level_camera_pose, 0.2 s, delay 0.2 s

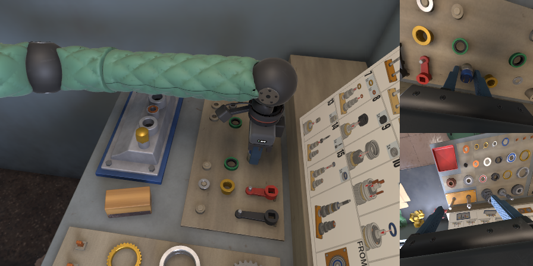R -90 201 -212, 0 100 0, 6 0 100, 110. L 140 572 437, 0 100 -1, 15 1 99, 35. Base. Camera 601, 2 76 65, 100 -2 0
R478550197500600500506500600110 L535643359500600499515501599035 B500500500

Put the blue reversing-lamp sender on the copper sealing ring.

L535642359500600499515501599000
